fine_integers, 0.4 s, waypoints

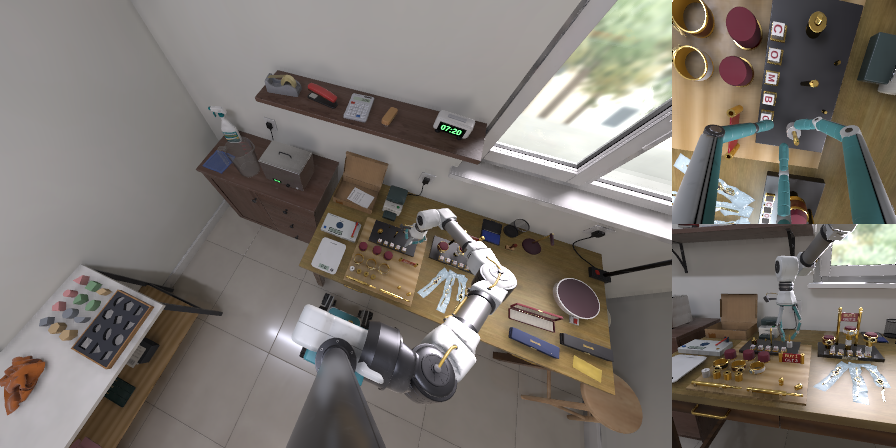R 593 -186 82, 1 0 -100, 94 -34 1, 36, tips 0 -25 200, 21 12 199, -21 12 199. Base. Camera 34 15 1257, 39 17 -91, 38 -92 -1
59348,-18623,8241,25642,18010,98,3639,0,-2489,19982,2134,1224,19903,-2118,1190,19908,0,0,0

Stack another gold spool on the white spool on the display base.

43354,-10871,7676,25921,17805,-53,3653,0,-2484,19985,2139,1236,19897,-2033,1113,19897,-3,2,0
